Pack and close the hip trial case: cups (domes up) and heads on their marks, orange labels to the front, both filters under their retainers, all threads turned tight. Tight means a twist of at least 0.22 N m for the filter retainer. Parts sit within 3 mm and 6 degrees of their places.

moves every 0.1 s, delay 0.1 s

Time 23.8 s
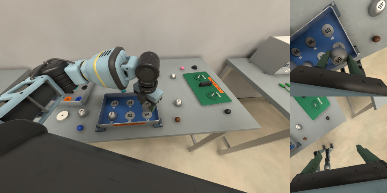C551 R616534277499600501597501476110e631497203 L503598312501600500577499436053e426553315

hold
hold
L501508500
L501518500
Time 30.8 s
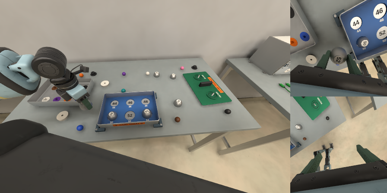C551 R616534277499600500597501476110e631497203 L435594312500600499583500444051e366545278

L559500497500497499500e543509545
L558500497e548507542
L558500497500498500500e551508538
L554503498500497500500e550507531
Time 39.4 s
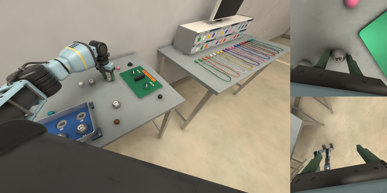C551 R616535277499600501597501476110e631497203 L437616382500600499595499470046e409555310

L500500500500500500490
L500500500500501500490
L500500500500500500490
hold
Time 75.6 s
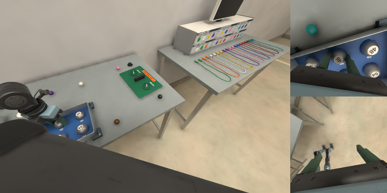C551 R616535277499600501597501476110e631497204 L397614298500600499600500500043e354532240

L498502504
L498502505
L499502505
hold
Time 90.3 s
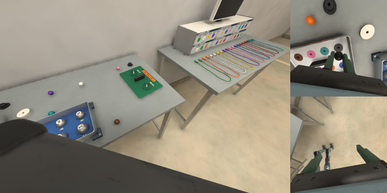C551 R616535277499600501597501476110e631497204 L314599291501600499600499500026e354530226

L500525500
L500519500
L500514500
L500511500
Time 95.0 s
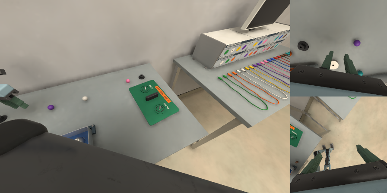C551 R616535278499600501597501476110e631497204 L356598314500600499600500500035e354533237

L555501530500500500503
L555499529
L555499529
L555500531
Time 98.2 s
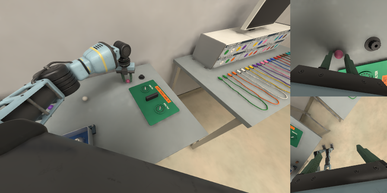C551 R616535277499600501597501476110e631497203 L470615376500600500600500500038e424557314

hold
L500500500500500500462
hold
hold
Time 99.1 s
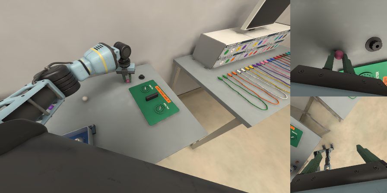C551 R616535277499600501597501476110e631497204 L470615376500600500600500500025e424557314

L494467498
L487458494
L471460489e466481495
L457471483499500500500
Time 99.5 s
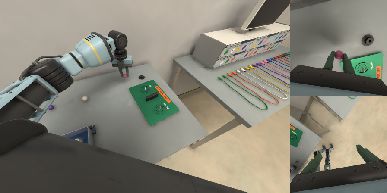C551 R616535277499600501597501476110e631497204 L466600374500600500600500499025e420552314

L447486480
L443496479
L443500478
L443501478
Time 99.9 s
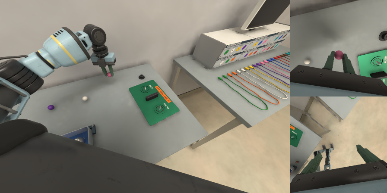C551 R616535277499600501597501476110e631497203 L443594365500600500600500500025e399549307

L442501478
L443500478
L443500478
L443500479e466491464
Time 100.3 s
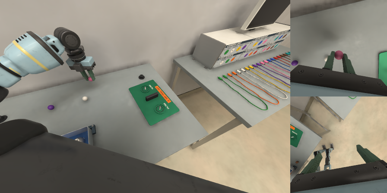C551 R616535277499600501597501476110e631497203 L418594356500600500600500500025e379549293

L443501479e469488463
L443500479
L444500478
L444500478
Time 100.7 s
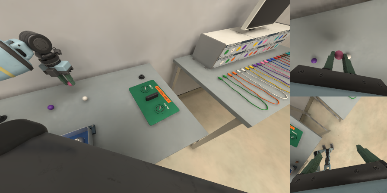C551 R616535277499600501597501476110e631497203 L393594346500600499600500500025e366545277

L443500479
L444501479
L446503479
L453505482
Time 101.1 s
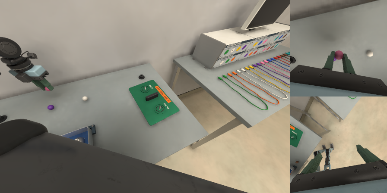C551 R616535277499600501597501476110e631497203 L369594336500600499600500500025e358541262

L470510489
L488514496
L496510499
hold
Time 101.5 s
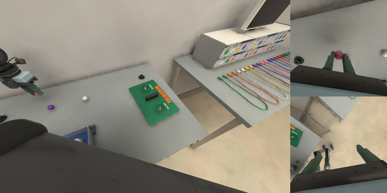C551 R616535277499600501597501476110e631497203 L358599332500600499600500499025e356539256

hold
hold
B499501504
B496506515
B492512531
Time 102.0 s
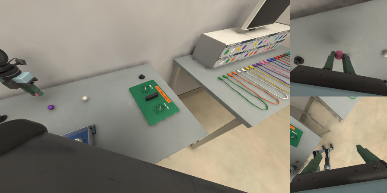C551 R616535277499600500597501476110e630497203 L358599332500600499600500500025e356539255

B488518547
B485522558
B483524565
B483524568
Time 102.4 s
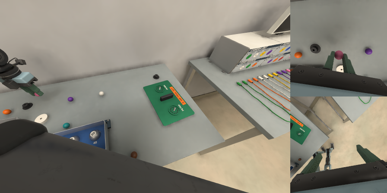C551 R616535277499600500597501476110e631497203 L358599332500600499600500500025e356539255

B483524566
B485522559
B488517548
B492512533
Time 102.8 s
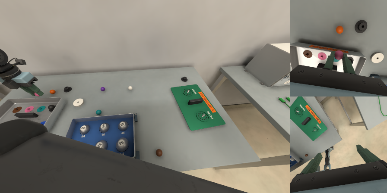C551 R616535277499600500597501476110e631497204 L358599332500600499600500500025e357539255

B496506517
hold
hold
hold
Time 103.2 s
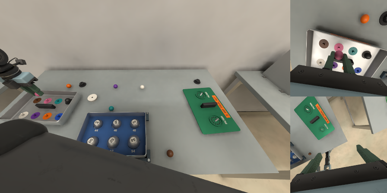C551 R616535277499600500597501476110e631497204 L358599332500600499600500500025e357539256

hold
hold
hold
hold
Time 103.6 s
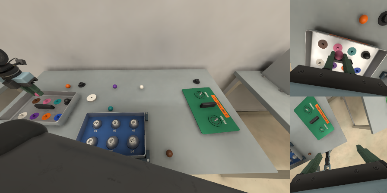C551 R616535277499600501597501476110e631497204 L358599332500600499600500500025e356539256

L500501500
L499509499
L498517499
L498522499
L499524499
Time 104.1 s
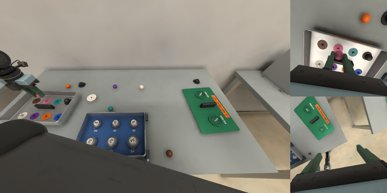C551 R616535277499600501597501476110e631497204 L357603332500600499600500500025e356539256

L499520500
L500514500
L500508500
hold
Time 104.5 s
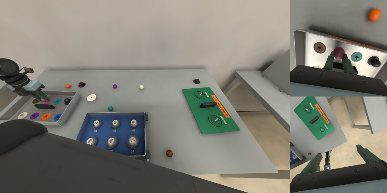C551 R616535277499600501597501476110e631497203 L357611332500600499600500500025e357540257

hold
hold
L500499500500500500510
hold
L500500500
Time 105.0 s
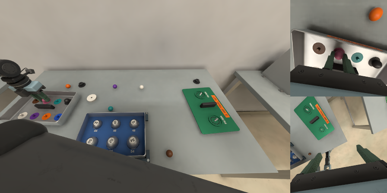C551 R616535277499600501597501476110e631497203 L357612332500600499600500500031e357540257

hold
L500496500
L500488500
L506477501
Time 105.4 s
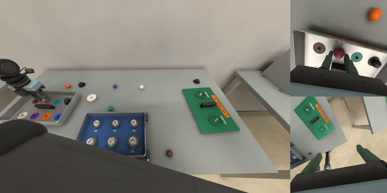C551 R616535277499600500597501476110e631497203 L357611332500600499600500500035e357540256

L518466504
L534468508
L549484511
L557496513
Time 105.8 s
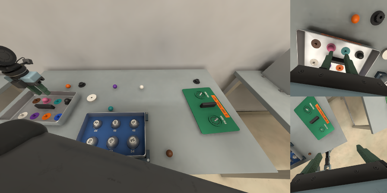C551 R616535277499600501597501476110e631497204 L367598334500600500600500500035e357539257

L561500514
L561500514
L562500514e517510534
L561500514
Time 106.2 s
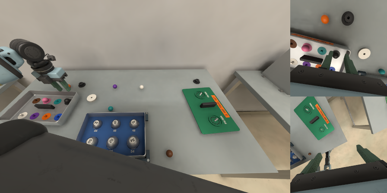C551 R616535277499600500597501476110e631497204 L394598340500600499600500500035e361544268

L560499514
L561501513500500500503
L560501514
L560500514
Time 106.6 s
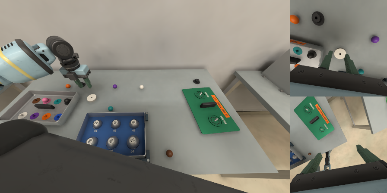C551 R616535277499600500597501476110e631497203 L420598346499600499600501500038e371549284

L561499514e538505535
L561499513
L560500513
L559501513
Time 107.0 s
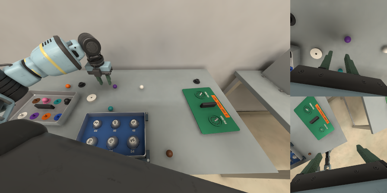C551 R616535277499600500597501476110e631497203 L447598352499600499600501500038e388552300

L561500514
L560499514
L561500513e555496518
L558501513e555493514
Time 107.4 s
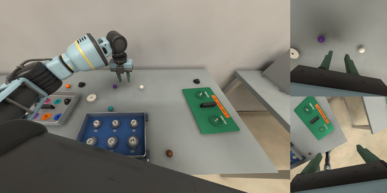C551 R616535277499600500597501476110e631497203 L473598358499600499600501500038e410553311

L555503513
L543507510
L523513505
L506513502
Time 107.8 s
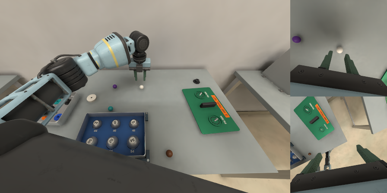C551 R616535277499600500597501476110e630497203 L494600363499600499600501500038e433552316

L500507501
hold
L500500500
hold
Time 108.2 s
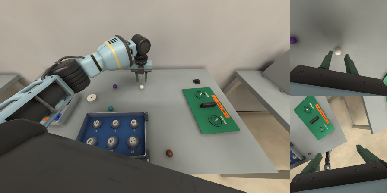C551 R616535277499600501597501476110e631497203 L495603364499600499600501500038e435553316

L500503499
L500508496
L500517495
L499525495
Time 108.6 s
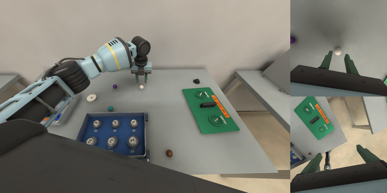C551 R616535277499600501597501476110e631497203 L495605363500600499600500500038e435554315

L500525496
L500518498
L500510500
hold
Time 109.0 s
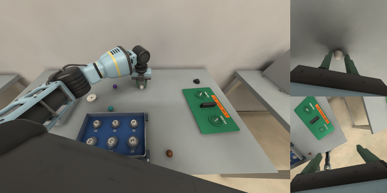C551 R616535277499600501597501476110e631497203 L495614361500600499600500500038e434559314

hold
L500500500500500500461
hold
hold
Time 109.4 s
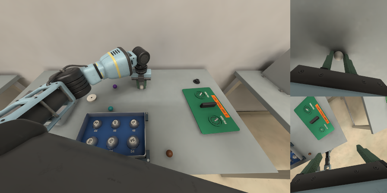C551 R616535277499600501597501476110e631497203 L495615361500600499600500500026e434560314

hold
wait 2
L500492500
L498483499
L489470496
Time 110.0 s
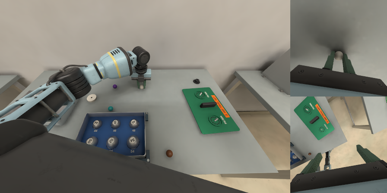C551 R616535277499600500597501476110e631497203 L495614361500600499600500500025e434559314

L477463492e472483501
L462469488e457486497
L450484484e447495491
L444495481e443501485
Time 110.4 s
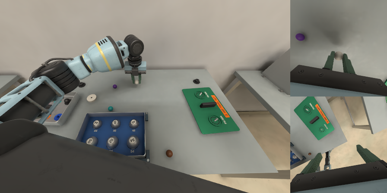C551 R616535277499600501597501476110e631497204 L485601358500600500600500500025e422554314

L443499481e444501480
L442500481
L442501480
L442501481
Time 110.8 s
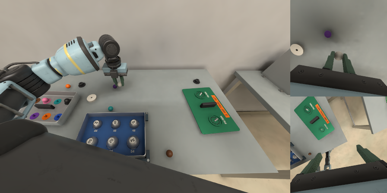C551 R616535277499600501597501476110e631497203 L461599350500600500600500500025e398554306

L443501481
L442500481
L442500481
L443501481
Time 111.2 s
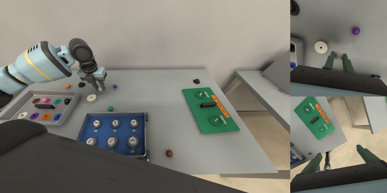C551 R616535277499600501597501476110e631497203 L435599341500600500600500500025e378552291

L443501481
L443500481
L443500481
L443500481
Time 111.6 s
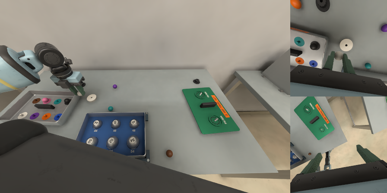C551 R616535277499600501597501476110e631497203 L410599333500600499600500500025e363546272

L443500481
L443500481
L442500481500500500500e490485461
L443500481
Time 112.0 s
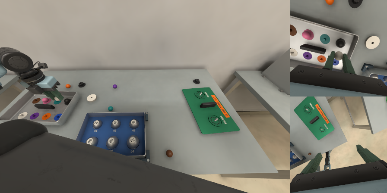C551 R616535277499600501597501476110e631497203 L385599324500600499600500500025e356537253

L443500481
L443501481
L444501481
L446503482
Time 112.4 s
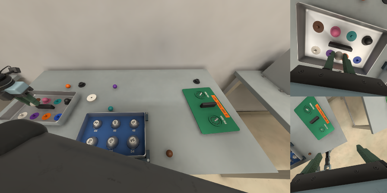C551 R616535277499600501597501476110e631497203 L360599316500600499600500500025e354532240

L453506484
L470510491
L487513496
L497510499
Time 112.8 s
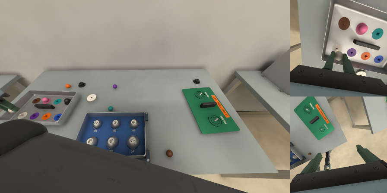C551 R616535277499600501597501476110e631497204 L341602309500600499600500500025e354529235

hold
hold
hold
L501504499
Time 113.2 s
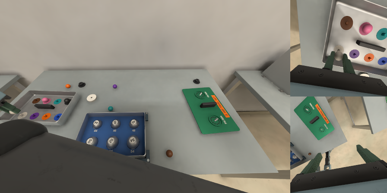C551 R616535277499600501597501476110e631497204 L340604309500600499600500500025e354530236

L502509499
L501513499e499506502
L500513500
L500511501
